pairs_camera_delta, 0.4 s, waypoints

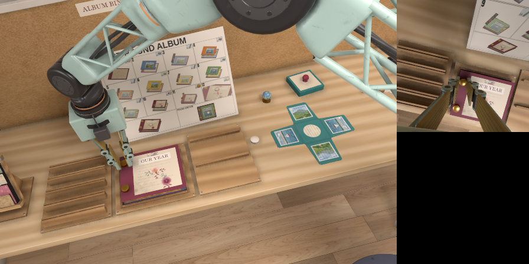R -232 85 913, 11 63 77, 95 -29 11, 22. Base. Camera 778, -11 -64 -76

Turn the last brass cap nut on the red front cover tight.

position x=+0 y=-1 z=+0 rotation rx=+3.8 ry=+25.1 rz=+29.8 grip=-22 | base forward=+1 left=+0 turn_left=+0.0
